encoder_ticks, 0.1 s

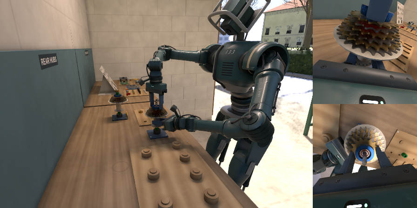R joints 98 16 -102 87 99 -80 39, 473 -20 159, 0 1 -100, 51 -86 -1, 56. L joints 46 38 -88 104 -55 -21 -71, 474 -20 71, 63 -76 -16, -77 -64 0, 33. Torso joints 467. Base. Camera 682 866 453, -22 -93 -30, -97 24 -2
3163,2226,887,3035,3172,1138,2490,56,2569,2477,1045,3227,1422,1805,1236,33,467,0,0,2048

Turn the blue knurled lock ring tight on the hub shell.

3152,2227,902,3033,3161,1125,2142,56,2571,2477,1042,3225,1426,1805,1234,0,467,0,0,2048
